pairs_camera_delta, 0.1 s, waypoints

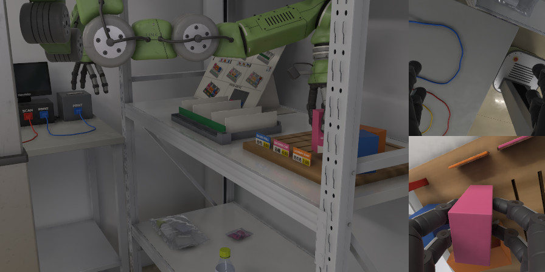R 280 -23 1063, 4 99 10, -16 -9 98, 31, tips 18 -23 146, 18 24 147, -18 24 146, -18 -23 146. L -410 -171 1674, 1 96 27, 72 18 -67, 126, tips 18 74 147, 18 -74 147, -18 -74 147, -18 74 147. Base. Camera 359, -1 -96 -27

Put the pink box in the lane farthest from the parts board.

R: position x=-35 y=-26 z=+34 rotation rx=+1.0 ry=+6.8 rz=+2.0 grip=-14 thumb thumb_x=+0 thumb_y=+10 thumb_z=-3 index index_x=+0 index_y=-15 index_z=-5 middle middle_x=+0 middle_y=-15 middle_z=-5 ring ring_x=+0 ring_y=+13 ring_z=-5 | L: position x=+0 y=+0 z=+0 rotation rx=+0.0 ry=+0.0 rz=-0.1 | base forward=+0 left=+1 turn_left=+0.0
